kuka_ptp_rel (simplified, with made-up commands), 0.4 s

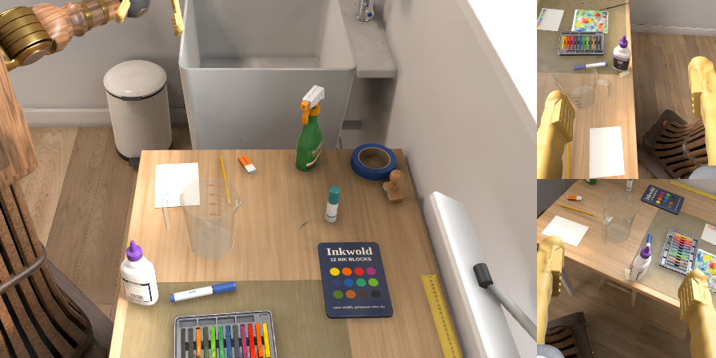R joints 136 52 74 132 104 29 30, 376 -29 399, 37 79 -49, 87 -48 -11, 100. L joints 141 105 91 118 132 83 2, 307 383 433, 56 -66 -49, -59 -74 32, 100. Torso joints 329. Camera 1199 -274 1062, -47 54 -69, 74 68 3

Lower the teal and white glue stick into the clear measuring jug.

R: PTP_REL {A1 -0.09, A2 0.03, A3 -0.11, A4 -0.09, A5 0.17, A6 -0.04, A7 -0.32}
L: PTP_REL {A1 -0.78, A2 -1.45, A3 -0.93, A4 -1.24, A5 -2.25, A6 -0.54, A7 0.27}
L: GRIP(95.0)
